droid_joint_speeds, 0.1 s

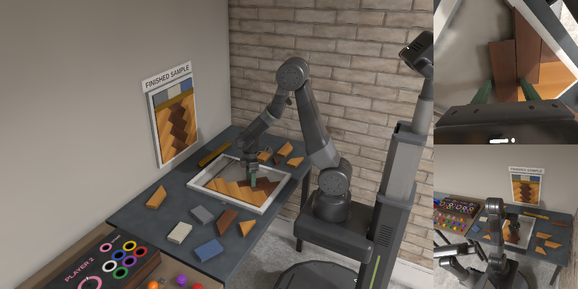R joints -7 33 108 7 42 138, 428 -1 39, -6 7 -100, -70 71 9, 64. Torso joints 407. Base. Camera -152 1126 946, 49 -72 -49, -84 -54 -5

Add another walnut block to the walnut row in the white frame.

[0.00, 0.00, 0.00, 0.00, 0.00, 0.00, 0.42, 0.000, 0.000, 0.000, 0.00]
